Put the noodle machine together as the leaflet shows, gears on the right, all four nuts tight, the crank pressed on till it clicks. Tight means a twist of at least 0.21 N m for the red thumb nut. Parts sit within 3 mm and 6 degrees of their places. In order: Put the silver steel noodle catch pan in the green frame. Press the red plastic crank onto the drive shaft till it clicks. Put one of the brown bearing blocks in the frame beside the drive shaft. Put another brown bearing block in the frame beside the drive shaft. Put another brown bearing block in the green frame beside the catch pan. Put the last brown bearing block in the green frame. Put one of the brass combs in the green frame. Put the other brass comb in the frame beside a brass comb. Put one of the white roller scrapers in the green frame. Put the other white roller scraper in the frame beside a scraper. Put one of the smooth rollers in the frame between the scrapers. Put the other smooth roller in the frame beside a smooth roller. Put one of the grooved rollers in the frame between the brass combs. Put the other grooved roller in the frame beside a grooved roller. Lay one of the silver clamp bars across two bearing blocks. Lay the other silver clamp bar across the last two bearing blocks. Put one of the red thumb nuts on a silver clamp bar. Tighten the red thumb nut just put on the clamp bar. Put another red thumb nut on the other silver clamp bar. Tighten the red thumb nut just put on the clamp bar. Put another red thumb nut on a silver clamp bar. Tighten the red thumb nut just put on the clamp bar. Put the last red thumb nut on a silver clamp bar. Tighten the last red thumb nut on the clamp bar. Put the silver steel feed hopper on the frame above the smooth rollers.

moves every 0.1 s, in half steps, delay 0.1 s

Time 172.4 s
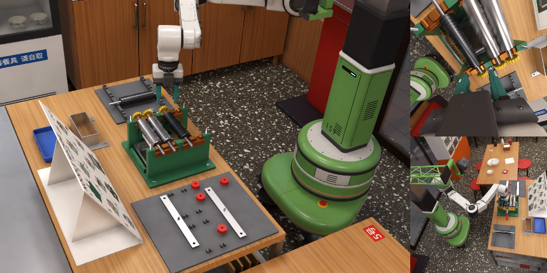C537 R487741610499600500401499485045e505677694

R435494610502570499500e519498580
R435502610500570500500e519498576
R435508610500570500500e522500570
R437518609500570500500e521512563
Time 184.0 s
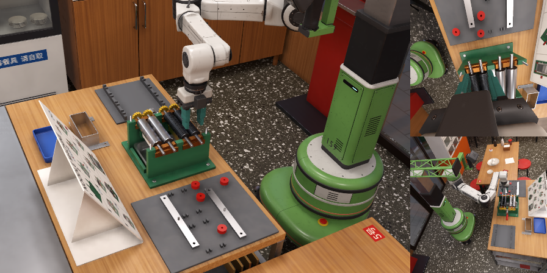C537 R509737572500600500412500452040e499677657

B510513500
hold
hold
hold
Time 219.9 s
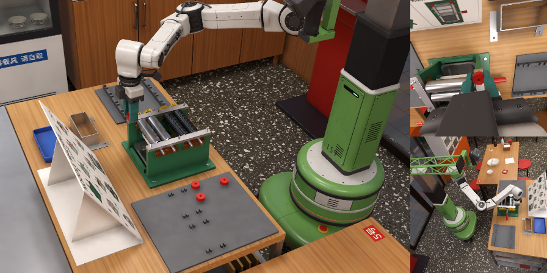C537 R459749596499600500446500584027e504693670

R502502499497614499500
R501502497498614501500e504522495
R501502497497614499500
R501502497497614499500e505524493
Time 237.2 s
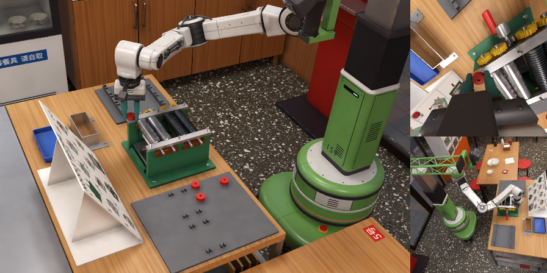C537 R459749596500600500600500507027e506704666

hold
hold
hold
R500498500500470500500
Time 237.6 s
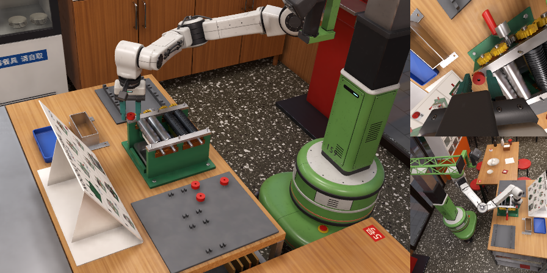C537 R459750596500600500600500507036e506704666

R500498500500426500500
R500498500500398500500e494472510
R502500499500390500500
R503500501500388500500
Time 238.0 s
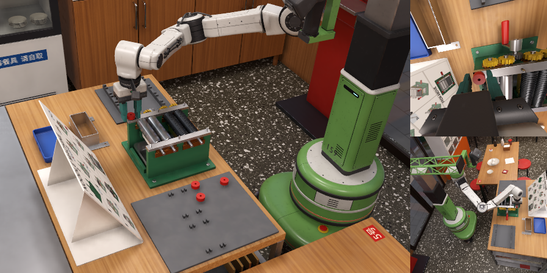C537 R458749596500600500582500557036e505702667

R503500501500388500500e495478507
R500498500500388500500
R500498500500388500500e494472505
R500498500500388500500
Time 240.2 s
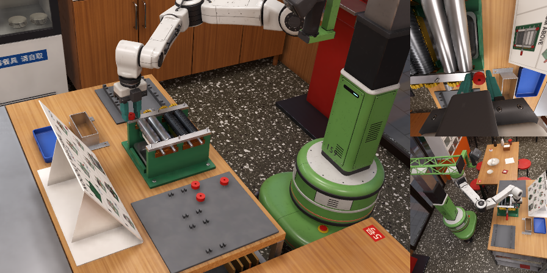C537 R459749596500600499418499443033e502686670

hold
hold
R501500502500528500500
R501500502500572500500e500504500
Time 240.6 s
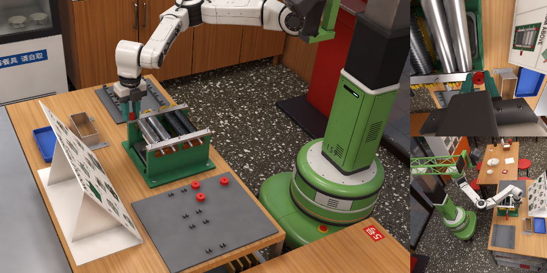C537 R459749596500600499417499444027e502686670

R501500502500602500500
R503500501500612500500
R503500501500614500500e504518498
R503500501499614498500
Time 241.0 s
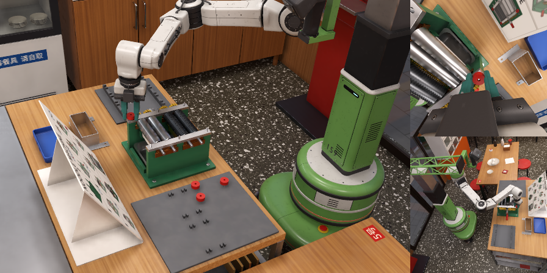C537 R459749596499600500401499513027e503688670

R503500501499612498500e502512499
R502500499499612498500
R502500499499612498500
R502500499499614498500e505522497
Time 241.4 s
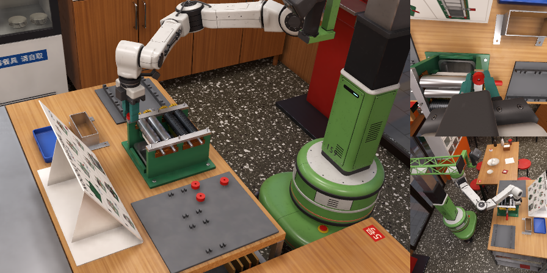C537 R459749596499600500441499581027e503691670

R502500499499612498500
R502500499497612499500e504518498
R502500499498602501500
R502500499498584501500
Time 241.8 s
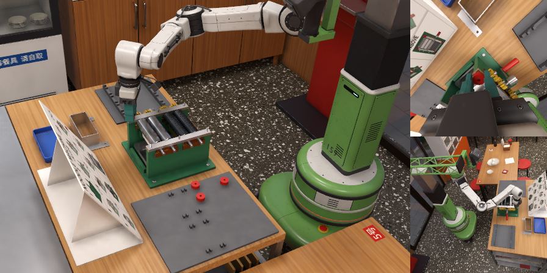C537 R459749596499600500518500598027e504696669

R501500497499568498500
R499500498499556498500e503510496
R500500500500538500500
hold
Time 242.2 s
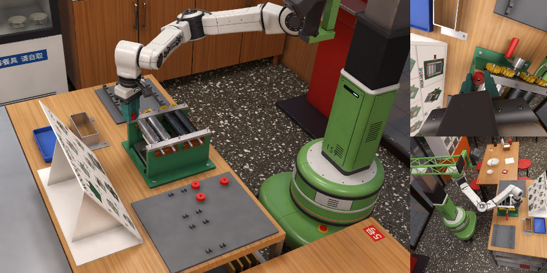C537 R459749596500600500560500580027e505699668

hold
R500500500498506501500
R499500498498528501500
R499500498500546500500e501504497
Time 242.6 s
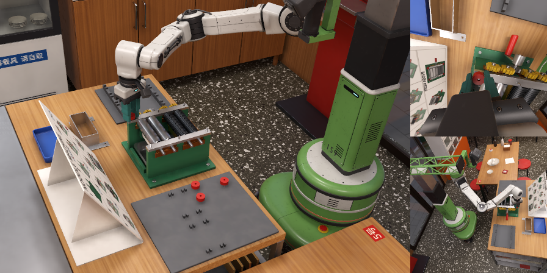C537 R459749596499600500565500576027e505699668

R499500498500536500500
hold
hold
hold
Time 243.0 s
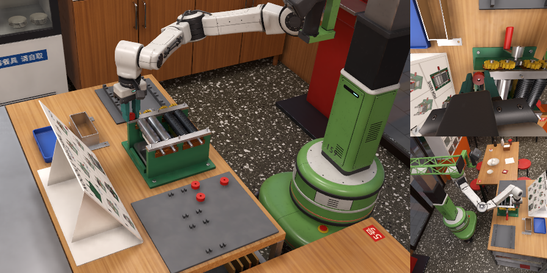C537 R459749596500600500578500562027e505700668

R502500499498502501515
hold
hold
hold
hold
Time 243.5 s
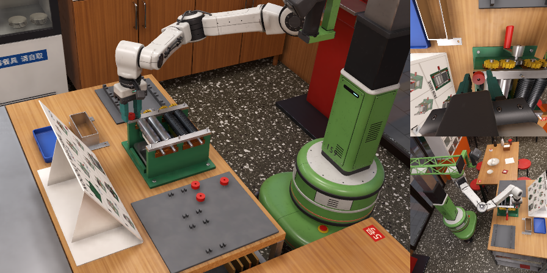C537 R459750596499600500579501562036e505700668

hold
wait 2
R500482500500500500504
R503462496500498500500
R519450481500486500500e488466495
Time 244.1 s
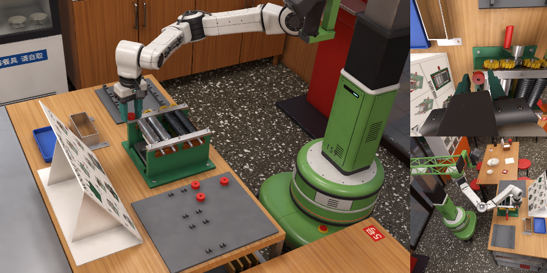C537 R459748596499600499579501561042e505700668

R539452462500468500500e484448490
R563468439502448499500e485456479
R582486422502434499500e487478462
R594498411500426500500e489496447
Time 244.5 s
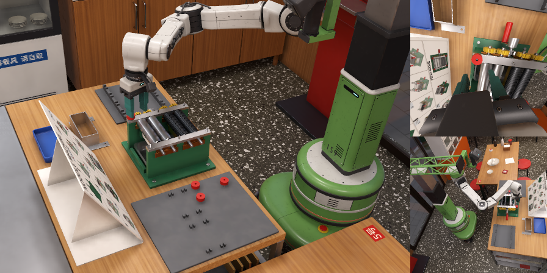C537 R466739588499600500564501577046e502691666

R594500411500426500500e490496440
R592502412499426498500e490496433
R592504412499426498500e493496429
R592510412500426500500e497498423
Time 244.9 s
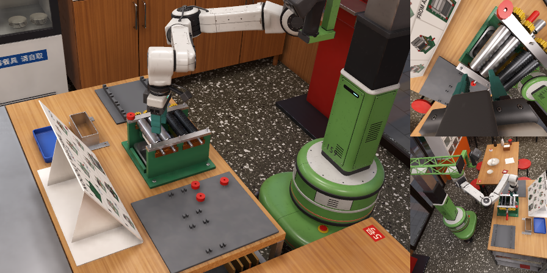C537 R485740569500600500515500599046e500690654

R590518413500426500500e501502414
R589530414502428499500e507512413
R584544419499432498500e513518415
R573564431499442498500e516526426
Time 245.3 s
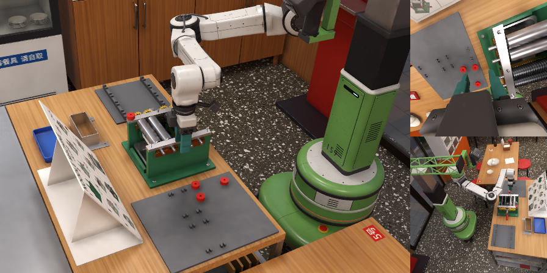C537 R504743551500600501462499593046e500691636

R558578446500454500500e519534441
R538582465500470500500e519542463
R519572481498484501500e519550484
R506556495e514544497
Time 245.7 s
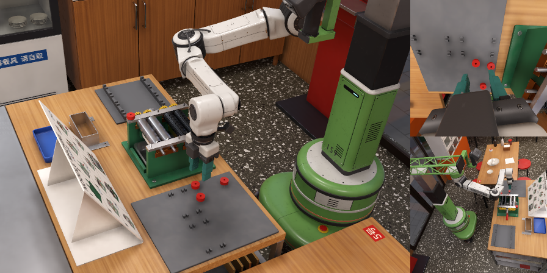C537 R517759539500600501433499574046e504697623

R502540499
R498522501
R499512503
R500504500
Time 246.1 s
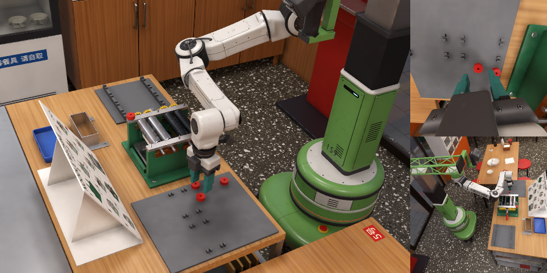C537 R518768538500600500431500572046e506704623

R500502500
hold
hold
hold
R502514499500500500496
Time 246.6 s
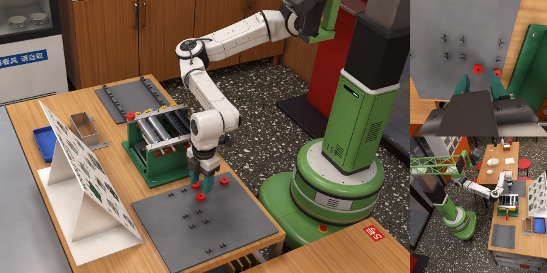C537 R518769538500600500431500572046e506705623

R502532499
R502546499
R500548500
R500538500
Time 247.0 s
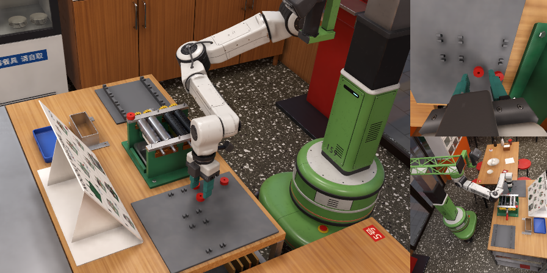C537 R518774538500600500431500572045e507708623

R502528499
R500514500
hold
hold
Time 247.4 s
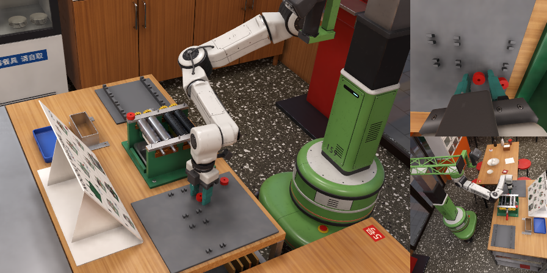C537 R518781538500600500431500572042e509711622

hold
R500500500500500500460
R500500500500500500460
R502500499500500500460
R503498501500500500460
hold
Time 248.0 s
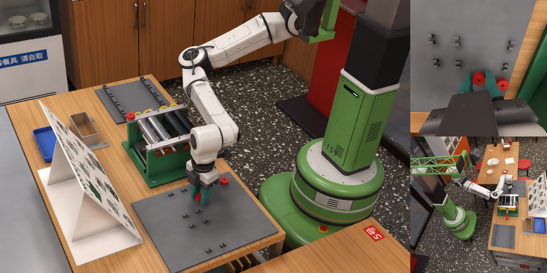C537 R518781538500600500431500572028e509711622

hold
R500490500e496488500
R500472500
R497442499
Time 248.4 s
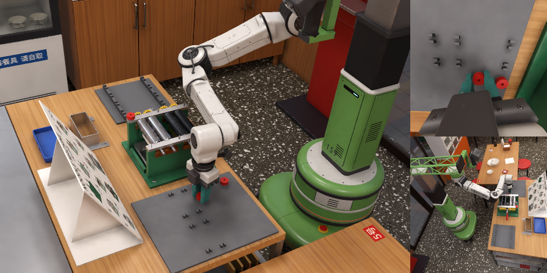C537 R518780538500600500431500572027e509711623

R498412501
R499390503499496498500e478444505
R500376504499490498500e477434503
R499372507502482499500e479428502
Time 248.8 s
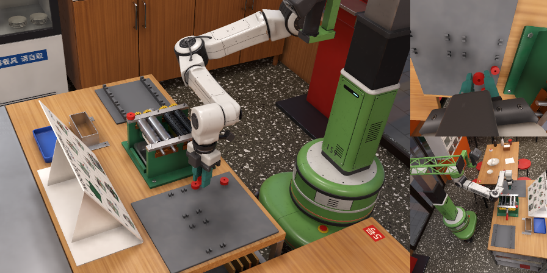C537 R518764538500600500430500572027e505703623

R501374511502474499500e481428503
R502388517500460500500e484434508
R501410524500444500500e488446515
R501438529500430500500e489460523
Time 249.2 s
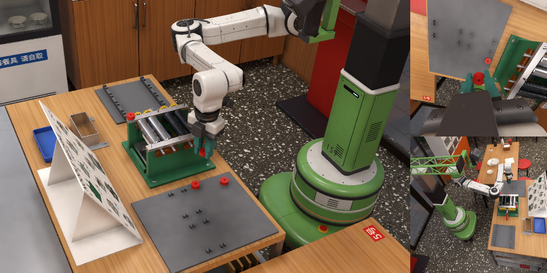C537 R518738540500600499418500557027e501688625

R501468533500420500500e491478531
R503488537500414500500e493492535
R503496537500410500500e495496530
R503498537501410502500e495500534
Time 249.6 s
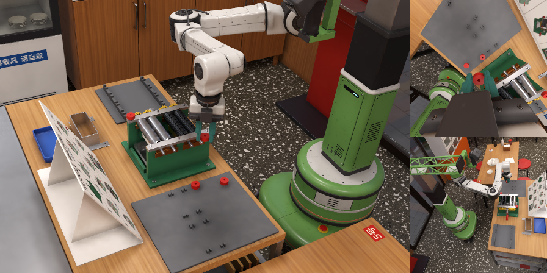C537 R518729548500600499400500496027e499683631

R503498537501410502500e496496531
R501498538500410500500e497494533
R501500538500410500500
R503500537500410500500
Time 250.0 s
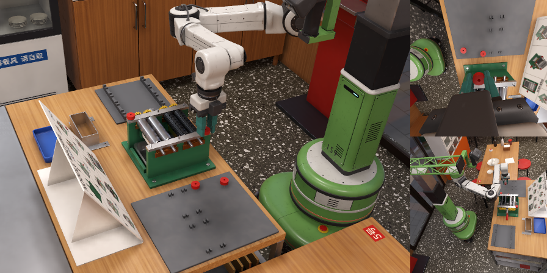C537 R519729556500600499423500436027e498682638

R503498537500410500500
R502498535500410500500
R503498537500410500500e499496538
R503500537500410500500e501494533
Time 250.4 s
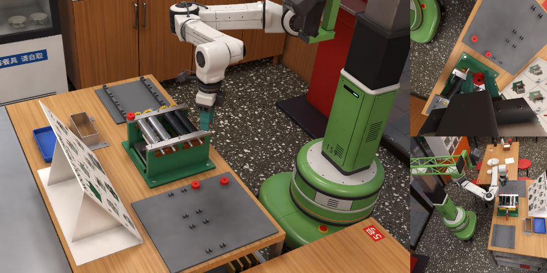C537 R519729563500600499478499402027e498683646

R501500538500410500500e501494538
R503500537500410500500
R503498537500412500500
R502498535500412500500
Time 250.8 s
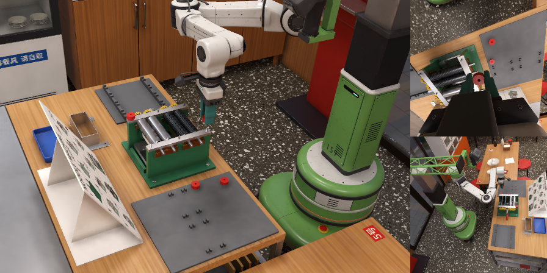C537 R520729571501600500542499409027e499682654

R501498538500410500500
R501502538498410501500e507500539
R503510537498410501500e508500541
R503526532500418500500e508512534
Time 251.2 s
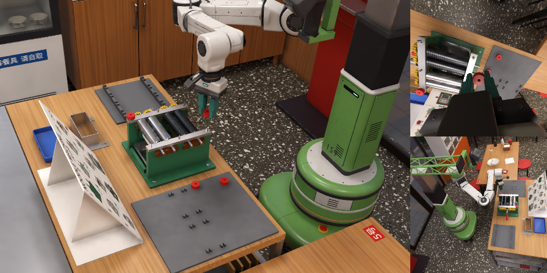C537 R520730579500600499589499454027e500683661

R503546528500430500500
R501554520500452500500
R501546511501476502500
R502532504501492502500
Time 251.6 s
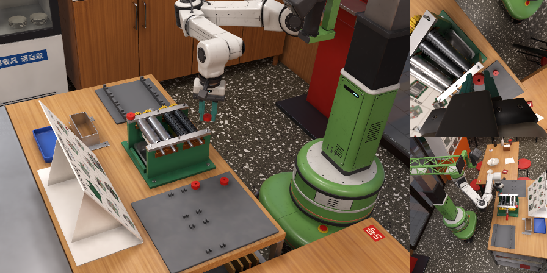C537 R521738584501600500600499494027e502687668

R500520500
R500510500
hold
hold
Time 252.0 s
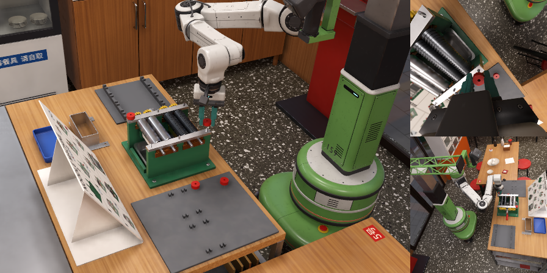C537 R521743584500600500600500497027e503690668

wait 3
R500500500
R500502500
R500506500
R500508500
R500508500
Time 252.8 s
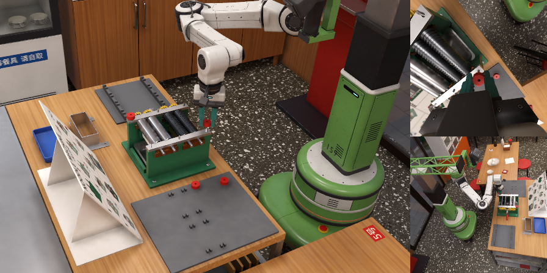C537 R521744584500600500600500497027e503691668

R500508500
R500510500
R500510500
R500510500
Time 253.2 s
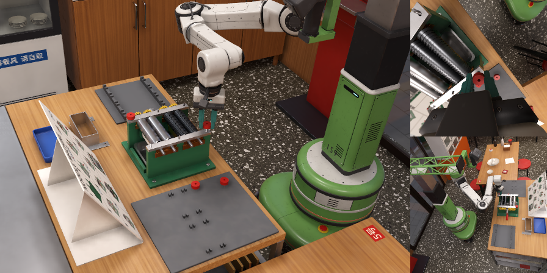C537 R521746584500600500600500497027e503692668

R501510502
R501514502
R500500500
hold
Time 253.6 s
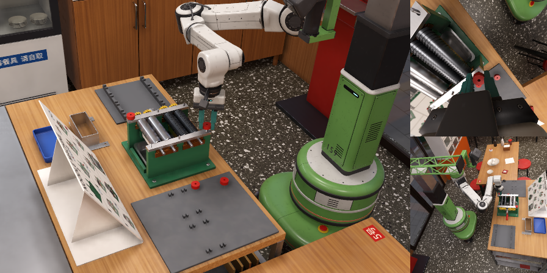C537 R521746584500600500600500497027e503693669

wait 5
R501498502
hold
hold
R500500500
hold
R502502499
R503502501
R504502503
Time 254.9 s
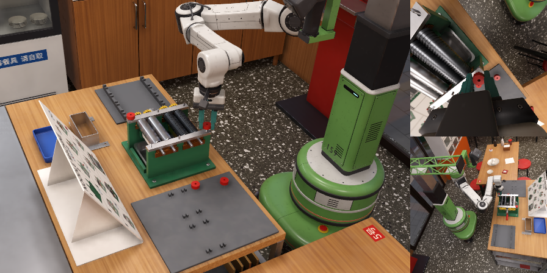C537 R521746584500600500600500497027e503693668

R499502503
R496502502
R496500497
R500500496
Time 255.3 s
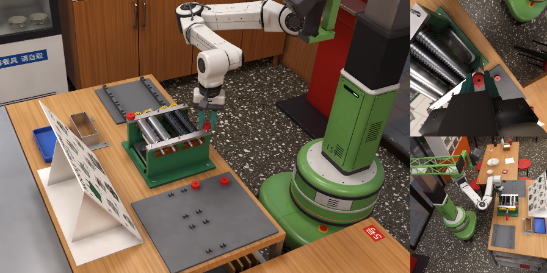C537 R521747585500600500600500497027e503693669

R503500496498500501500
R505502497
R502504499
R500506500
